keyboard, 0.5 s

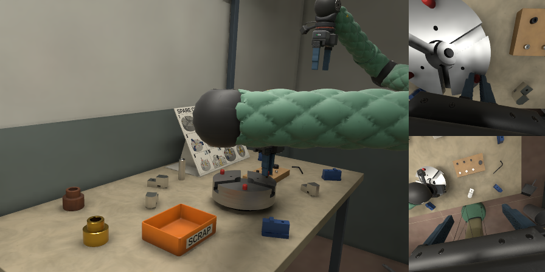R 421 -10 1253, 0 100 0, 59 0 81, 110. L 231 350 1107, 0 100 0, 74 0 67, 14. Base. Camera 451, 1 21 98, 100 -5 0

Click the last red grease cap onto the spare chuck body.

L> f12 s1 x14
